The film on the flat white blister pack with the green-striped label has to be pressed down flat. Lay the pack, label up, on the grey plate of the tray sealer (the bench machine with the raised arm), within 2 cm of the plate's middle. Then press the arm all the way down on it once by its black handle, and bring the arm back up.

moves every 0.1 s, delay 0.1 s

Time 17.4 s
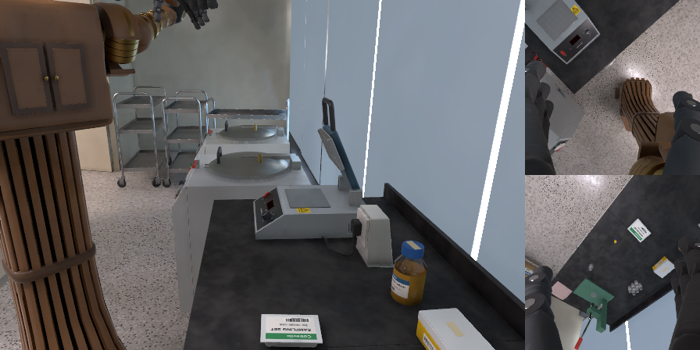C517 R461479404500600500566500575126t500425645i523574647m500574647r477574647e386450432 L438476536528592473433499425126t500576645i523426647m500426647r477426647e411461628

hold
R500502500e500502500 L500502500e500502500
R500508500e500508500 L500508500e500508500
R499516500e500515500 L499516500e500516500
R500522500e498516502 L500522500e507525500
R500525501e499518501 L500525501e516531499
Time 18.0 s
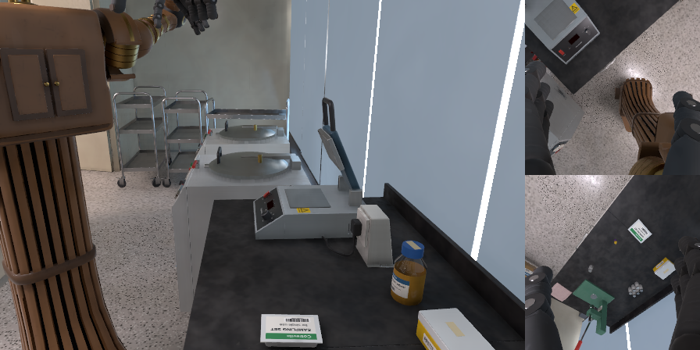C517 R461485404500600500566500575126t500425645i523574647m500574647r477574647e386454432 L438482536528592473433499425126t500576645i523426647m500426647r477426647e412465628

R500523501e500521500 L500523501e510528499
R500521500e500522500 L501521500e501522500
R498521500e500521500 L500521500e502522500
R498521500e500522500 L498521500e501522500
R499521500e500521500 L499521500e499521500
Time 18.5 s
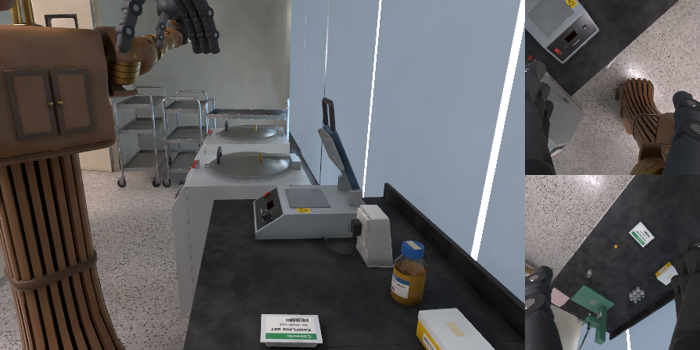C517 R461498404499600500566500575126t500425645i523574647m500574647r477574647e385465432 L438495536528592473433498426126t500576645i523426647m500426647r477426647e417480627

R499518500e499520500 L500518500e489514501
R500512501e501521499 L500511500e480504502
Re502512498 Le487500501
L498500500
hold
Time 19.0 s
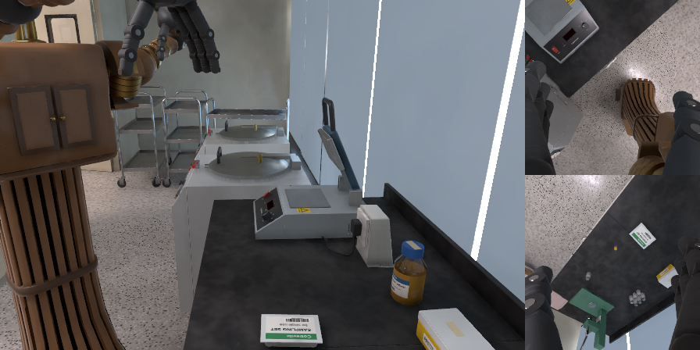C517 R461504404500600500566500575126t500425645i523574647m500574647r477574647e386476432 L438501536528592473433499425126t500576645i523426647m500426647r477426647e411485628

hold
L504504487496495507500
R500500500 L507509473493489514500
L509513461491483520500
L510516454489479524500
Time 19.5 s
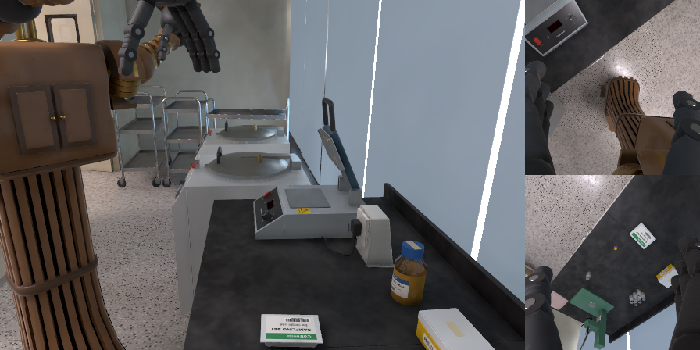C517 R462504404500600500566500575126t500425645i523574647m500574647r477574647e386475432 L440504528518593469443484419126t500576645i523426647m500426647r477426647e413481625

R499500499 L512518452489477526500
L514519453489476526500
L514521454490475525500
L514522455491474525500
L513523455491474525500
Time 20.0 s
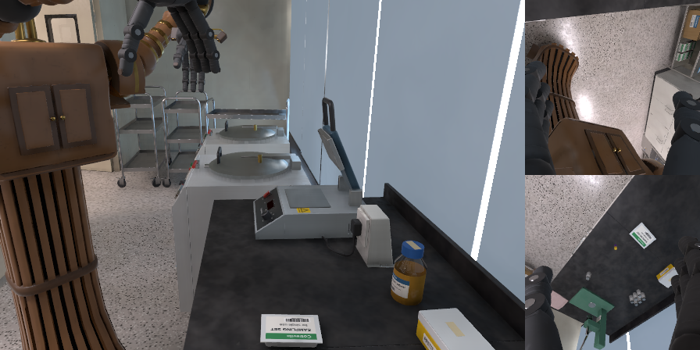C517 R462505404500600500566500575126t500425645i523574647m500574647r477574647e386475432 L447515502490588453500453412126t500576645i523426647m500426647r477426647e423465612

L513523456491474525500
L514525459492474526500
L514526462491474526500
L513527466491474525500
L512526471492474525500
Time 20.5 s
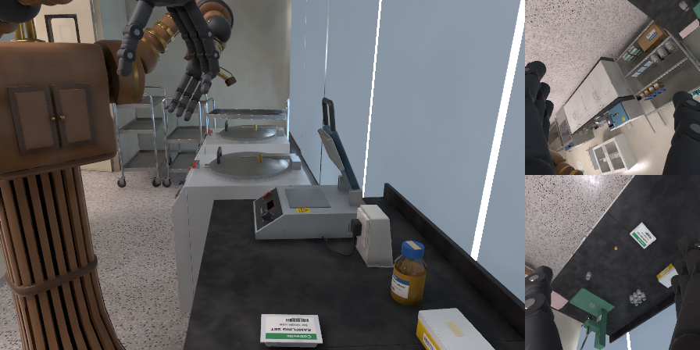C517 R461505404500600500566500575126t500425645i523574647m500574647r477574647e386475432 L455529479479570432563456435126t500576645i523426647m500426647r477426647e437459596

R499499501 L510524478492475523500
L509521484492477521500
L509518489493479520500
L508517493495480519500
L508516495495481518500
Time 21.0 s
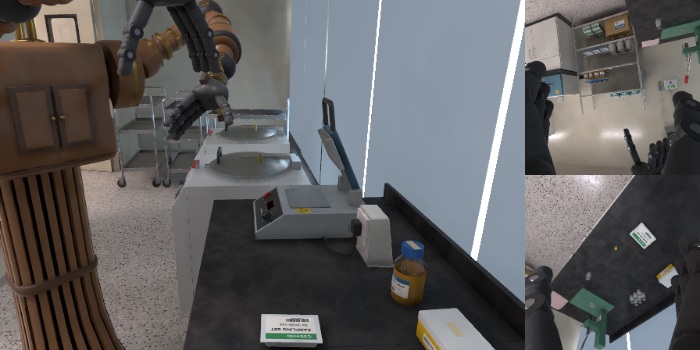C517 R461504404500600500566500575126t500425645i523574647m500574647r477574647e386475432 L461541469487552416596485476126t500576645i523426647m500426647r477426647e450469592

L508515498495481518500
L508514501496481518500
L508513502496482518500
L509513504496482518500e503543517
L509514506496482519500e500553522
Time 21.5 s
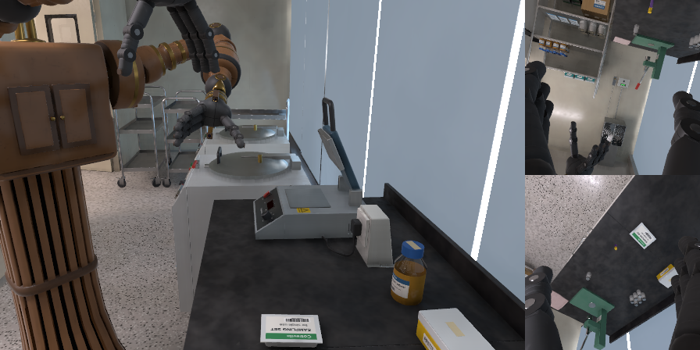C517 R461504404500600500566500575126t500425645i523574647m500574647r477574647e386475432 L466549469502542409598519511126t500576645i523426647m500426647r477426647e456487598

Re500501500 L508514506497483519500e496560522
L507513506498484518500e493559518
L506512504497485518500e492548512
R499499500e500498501 L507510504497487517500e495529506
Re499497501 L507510504497488516500e495523504
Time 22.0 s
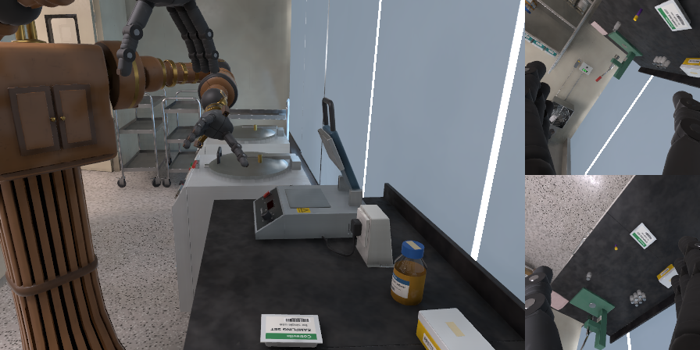C517 R461505404500600500566500575126t500425645i523574647m500574647r477574647e386476431 L471557471516539409577553536126t500576645i523426647m500426647r477426647e454516608

Re500499501 L509510503497488516500e494524504
Re500501500 L510510503497488516500
R500500501 L510511500497489516500
L510511497497490516500
L509511496497491516500
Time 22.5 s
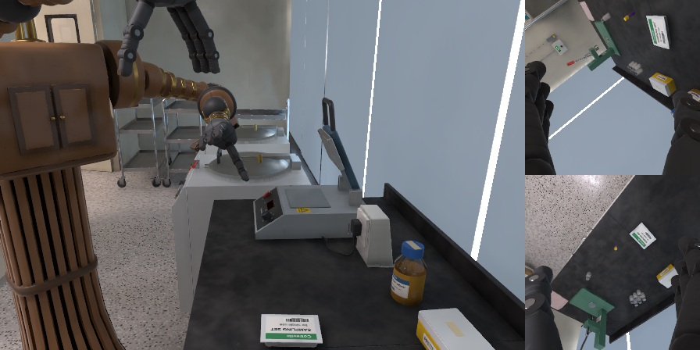C517 R461505404500600500566500575126t500425645i523574647m500574647r477574647e385475432 L477563473524539411547575546126t500576645i523426647m500426647r477426647e449538609

L511512495498490517500
R499499499 L514515491497490520500
L516516487496490521500
L518518484497490522500
L520521480497490524500
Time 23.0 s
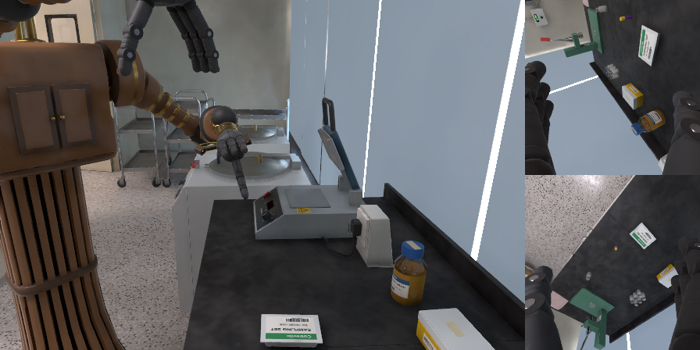C517 R461504404500600500566500575126t500425645i523574647m500574647r477574647e385475432 L484571468525543413507589546126t500576645i523426647m500426647r477426647e439571596

L521522476496490526500
L522524470497490528500
L522527464498491529500
L521528461498491529500
L520527460498491528500
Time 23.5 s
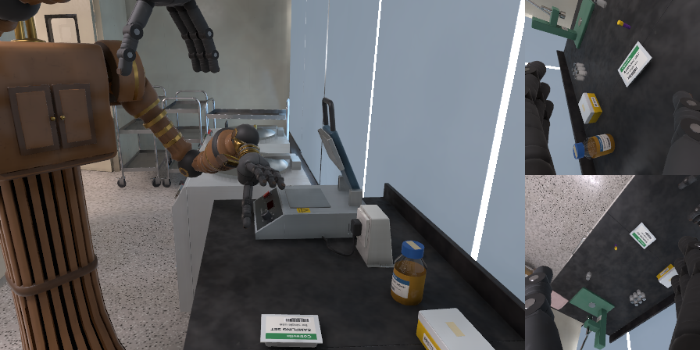C517 R461504404500600500566500575126t500425645i523574647m500574647r477574647e385474432 L496585451516548414453581537126t500576645i523426647m500426647r477426647e435591563

L519526460499490526500
R499499502 L518525461500490525500
L517525460501489524500
R499500498 L516527458502488524500
L514529458502487524500
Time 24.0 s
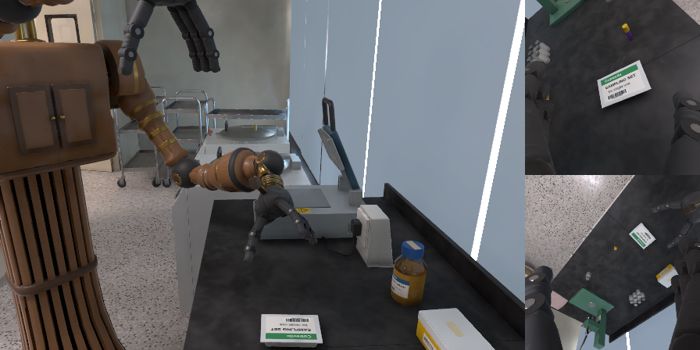C517 R461504405500600500566500575126t500425645i523574647m500574647r477574647e386476432 L506600429506552415414547523126t500576645i523426647m500426647r477426647e437590532

L512528461503487522500
L507523471503489517500
L504516481502491512500
L502509492502495506500
R500499502 L502502500501498501500
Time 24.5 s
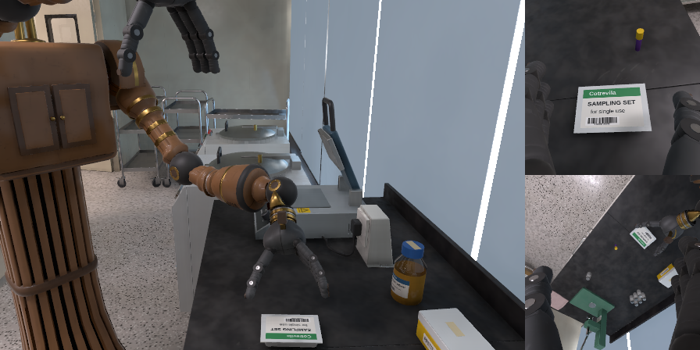C517 R461505404500600500566500575126t500425645i523574647m500574647r477574647e385475432 L510613411502557418401513506126t500576645i523426647m500426647r477426647e441580512

hold
hold
L501512494
L501524488
R499499500 L501528487
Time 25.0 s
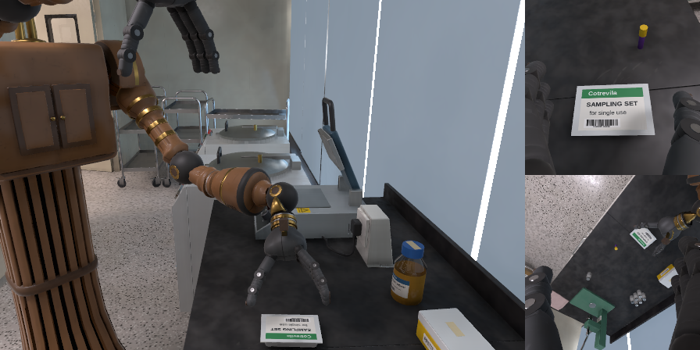C517 R461504404500600500566500575126t500425645i523574647m500574647r477574647e385475432 L511617409503557418401513506126t500576645i523426647m500426647r477426647e441579510

L502529490
L502527495
L501521499
R499499502 L500511500
L499503500500499499500
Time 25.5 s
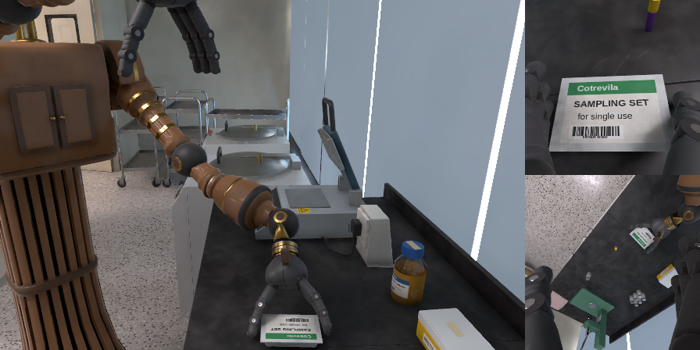C517 R462505404500600500566500575126t500425645i523574647m500574647r477574647e386476432 L512631405503557418401514506126t500576645i523426647m500426647r477426647e445571504

hold
R499499499
hold
hold
L500499500t500496500i500504500m500504500r500504500
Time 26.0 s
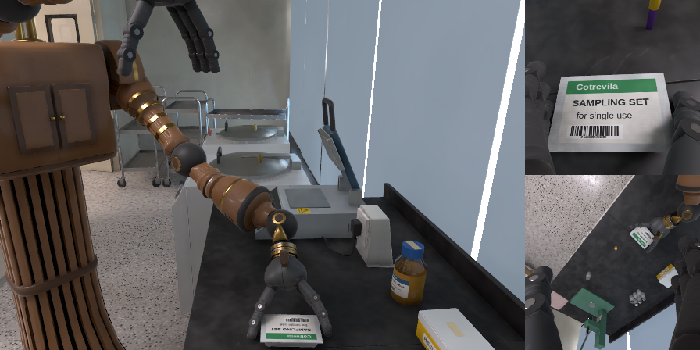C517 R461504404500600500566500575126t500425645i523574647m500574647r477574647e385475432 L512631405504557418401514505126t500576645i523426647m500426647r477426647e445571504

Lt500488500i500512500m500512500r500512500
R499499501 Lt500488500i500512500m500512500r500512500
Lt500490500i500509500m500509500r500509500
Lt500501501i500497500m500497500r500499501
Lt500497503i500498501m500498501r500502502
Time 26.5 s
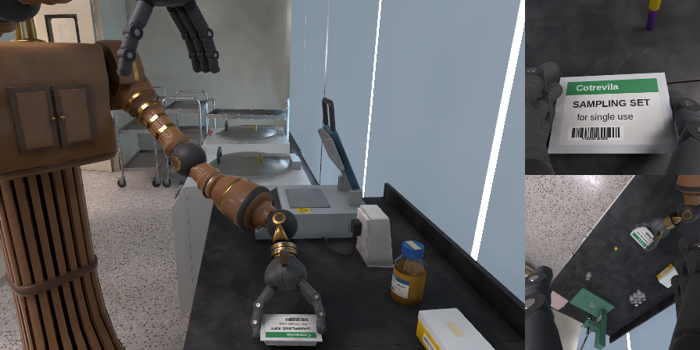C517 R461504404500600500566500575126t500425645i523574647m500574647r477574647e385475432 L512631405504557418401514505108t500565645i523439647m500439647r477436646e445571503

Lt500491504i500502502m500502502r500506503
Lt500489503r500507502
L500498501t500488501i500506500m500506500r500510501
L501487503500498500500t500491501i500504500m500504500r500512502
L502475507500496500500r500514503
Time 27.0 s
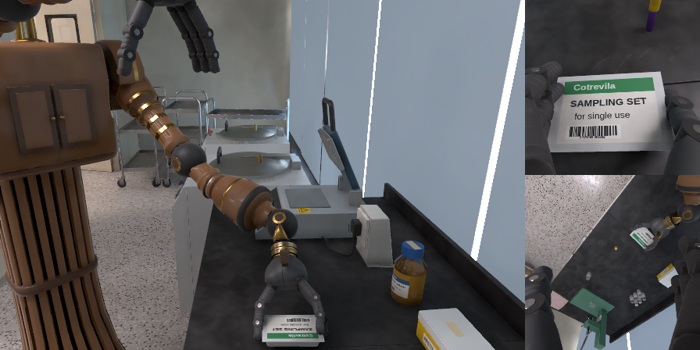C517 R461505404500600500566500575126t500425645i523574647m500574647r477574647e385475432 L512630405505557418401514504103t500562647i523442648m500442648r477432646e445571503

L505470518500492500500t500492501i500502500m500502500r500516503
L508470528500489500500t500491501
L511474533499488500500
L515478538499487500500t500489501i500502500m500502500r500516502
L518480542500485500500
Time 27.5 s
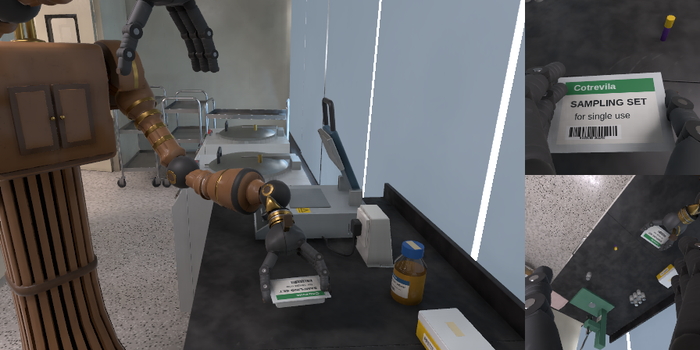C517 R461504404500600500566500575126t500425645i523574647m500574647r477574647e386475432 L516615419520557420402514486101t500563646i523444648m500444648r477433646e438585516

L518479544500485500500
L516479545499485500500
L515480546499485500500
L515482547500485500500
L514484547500484500500
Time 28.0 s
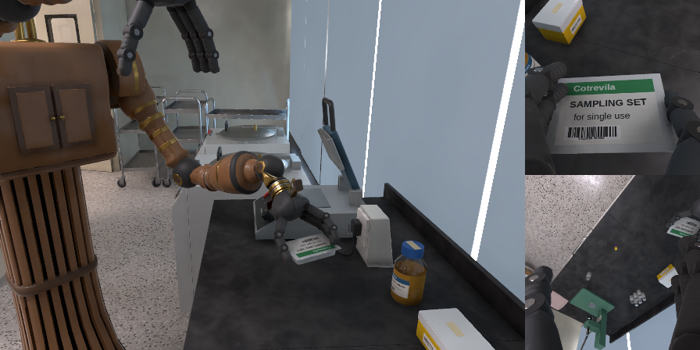C517 R461504404500600500566500575126t500425645i523574647m500574647r477574647e385475432 L526604445542557429410514458100t500562646i523445648m500445648r477433645e436591536

L512487547500484500500
L510490547500483500500t500490501r500517503
L507492548500482500500
L506494549500482500500
L505496549500482500500
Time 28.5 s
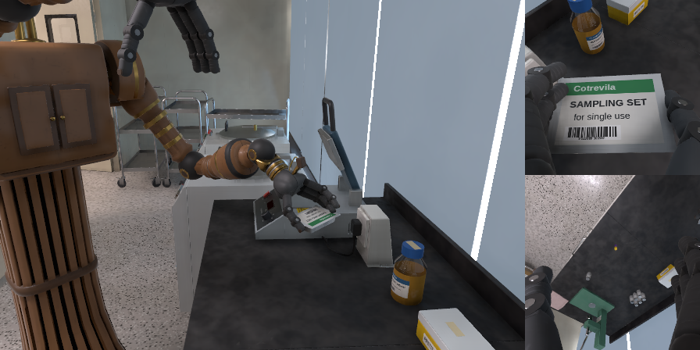C517 R461505404500600500566500575126t500425645i523574647m500574647r477574647e385475432 L532598472562557447429514431100t500563646i523445648m500445648r477433646e436591557

L503498549500482500500
L502500550500482500500
L502501551500482500500
R499499501 L502500551500482500500
L502500550501481500500
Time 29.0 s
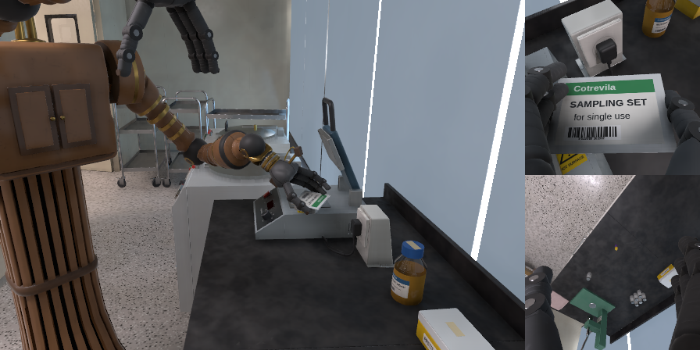C517 R461505404500600500566500575126t500425645i523574647m500574647r477574647e385475432 L533598500576557470456513411100t500563646i523445648m500445648r477434646e435585580

L503501551501481500500
L503502551500482500500
L503502550500482500500
R499499501 L502502549500481500500r500518504
L502506542500485500500
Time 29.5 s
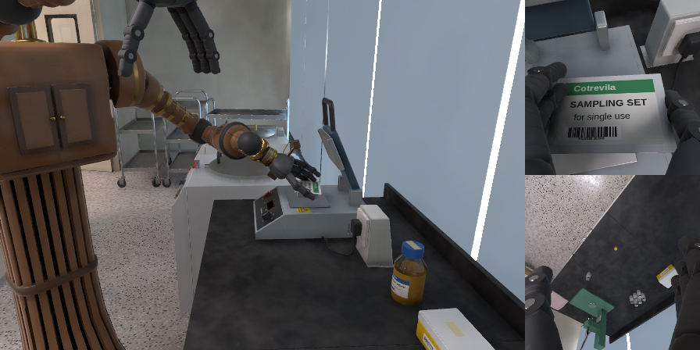C517 R462505404500600500566500575126t500425645i523574647m500574647r477574647e386476432 L535599529582557498489513402100t500563645i523445648m500445648r477434646e437570599

R499499500 L502512530501490500500
L502517520501494500500
L502520513
L501515507
hold
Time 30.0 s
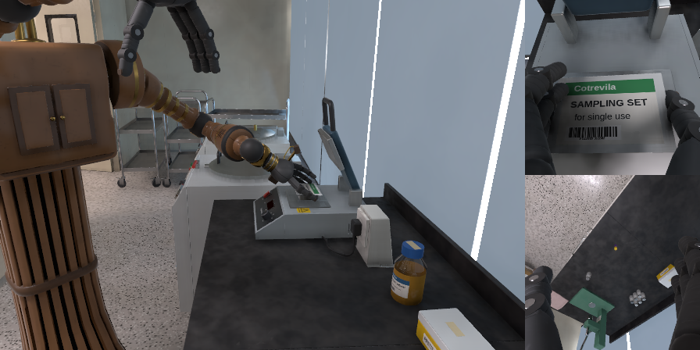C517 R462505404500600500566500575126t500425645i523574647m500574647r477574647e386475432 L535607543582557510502514401100t500563645i523445648m500445648r477434646e436565605

L499500500
hold
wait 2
Lt500493501r500512502
Lt500498500r500504501
Lt500501500i500499500m500499500r500499500
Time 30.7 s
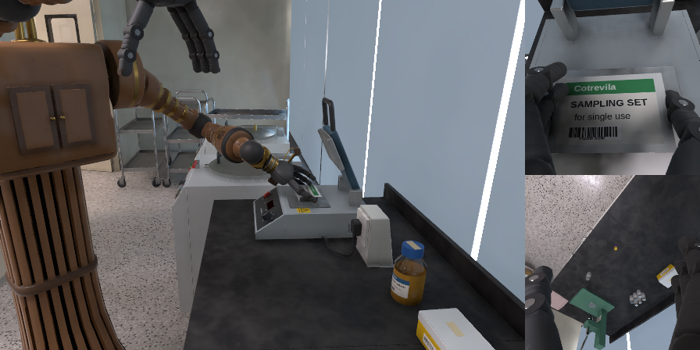C517 R461505404500600500566500575126t500425645i523574647m500574647r477574647e385475432 L535608543582557510502514401100t500563645i523445648m500445648r477434646e435566605

Lt500502500i500497500m500497500r500498500
Lt500503500i500496500m500496500r500497500
Lt500505500i500494500m500494500r500496500
Lt500510500i500486500m500486500r500495501
Li500486499m500486499
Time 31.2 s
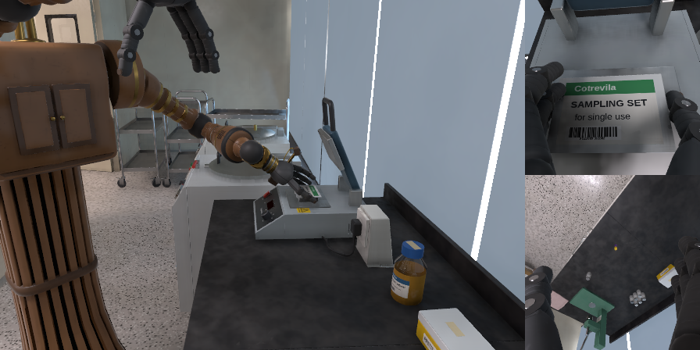C517 R461505404500600500566500575126t500425645i523574647m500574647r477574647e385475432 L535607543582557510502514401109t500567645i523441648m500441648r477429646e435566605

Lr500499501
Li500496499m500496499
L498498500i500498499m500498499
L491489499
L486480498501501501500
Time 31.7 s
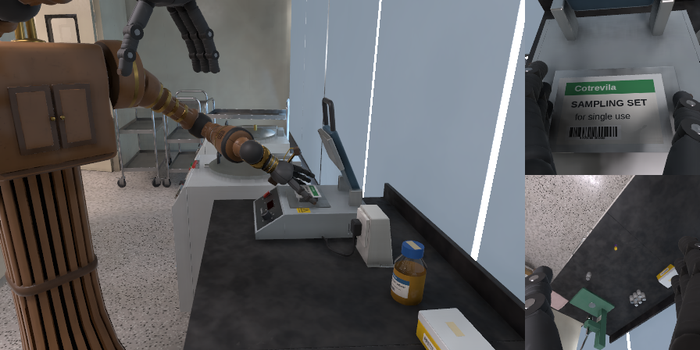C517 R461504404500600500566500575126t500425645i523574647m500574647r477574647e385475432 L535607543582557510502514401126t500576645i523427647m500427647r477425647e436565605

L487477497505502501500
L491478496508503501500
L496487497
hold
hold
